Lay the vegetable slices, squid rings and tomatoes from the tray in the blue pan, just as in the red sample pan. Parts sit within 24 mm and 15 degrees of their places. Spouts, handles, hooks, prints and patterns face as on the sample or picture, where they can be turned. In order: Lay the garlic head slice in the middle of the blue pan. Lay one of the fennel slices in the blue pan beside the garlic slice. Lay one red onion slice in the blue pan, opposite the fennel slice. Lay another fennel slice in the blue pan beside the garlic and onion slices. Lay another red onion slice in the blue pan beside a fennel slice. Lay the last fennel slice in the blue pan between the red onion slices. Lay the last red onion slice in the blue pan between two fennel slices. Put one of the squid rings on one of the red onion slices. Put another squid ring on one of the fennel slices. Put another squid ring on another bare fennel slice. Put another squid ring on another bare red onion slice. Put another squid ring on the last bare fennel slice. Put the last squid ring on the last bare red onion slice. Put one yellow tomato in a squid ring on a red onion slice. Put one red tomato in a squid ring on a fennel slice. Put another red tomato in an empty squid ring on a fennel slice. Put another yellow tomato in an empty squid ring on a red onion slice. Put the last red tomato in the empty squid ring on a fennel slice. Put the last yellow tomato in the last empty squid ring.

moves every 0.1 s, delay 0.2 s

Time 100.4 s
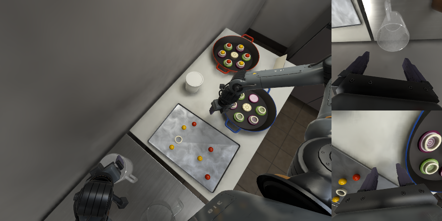C569 R568707323500600500598500518052e619584309 L444653249476591534418500442094e490648165 E465569

R455500469
R456500469
R456500469e465518513
R455500468e461518513
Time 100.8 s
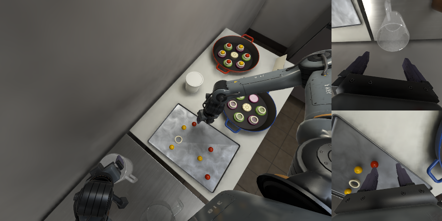C569 R549707309500600500598500518052e608592314 L444653249476591534418500442094e490648165 E465569

R455500469e458520510
R456503469e456522507
R458506471
R466511476
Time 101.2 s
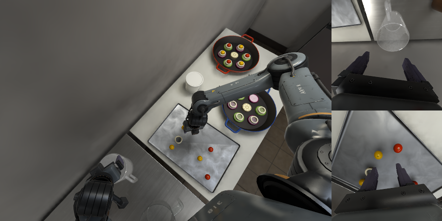C569 R529708295500600500598500518052e590601319 L444653249476591534418500442094e490648165 E465569

R477515483
R489511492
hold
hold
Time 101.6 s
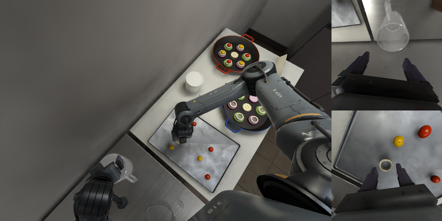C569 R518712288500600500598500518052e577608318 L444653249476591534418500442094e490648165 E465569

hold
R501509500
R501518500
R501519499
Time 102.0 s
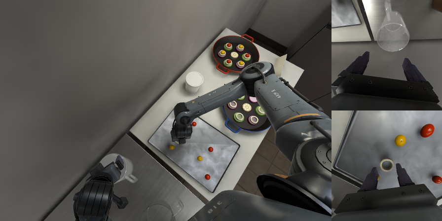C569 R518714288500600500598500518052e577609317 L444653249476591534418500442094e490648165 E465569

R500515500500500500497
R500510500
R500506500
hold
